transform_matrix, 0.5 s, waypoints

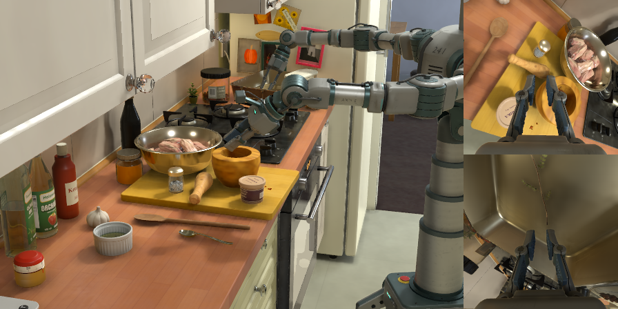R 527 -686 49, 45 15 -88, -88 21 -42, 19. L 756 378 178, 69 -29 -66, 0 -91 40, 19. Base. Camera 890 2058 741, -8 -94 -34, -100 8 -1
right matrix: -0.126 -0.883 0.451 0.527 -0.966 0.212 0.147 -0.686 -0.226 -0.418 -0.880 0.049; gripper: 0.019
left matrix: 0.720 0.003 0.694 0.756 0.283 -0.914 -0.289 0.378 0.634 0.405 -0.659 0.178; gripper: 0.019
base: 0.000 0.000 0.000

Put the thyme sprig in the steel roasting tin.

right matrix: 0.059 -0.801 0.596 0.520 -0.988 0.038 0.148 -0.634 -0.142 -0.597 -0.789 0.120
left matrix: 0.720 0.003 0.694 0.755 0.284 -0.914 -0.290 0.378 0.634 0.405 -0.659 0.178
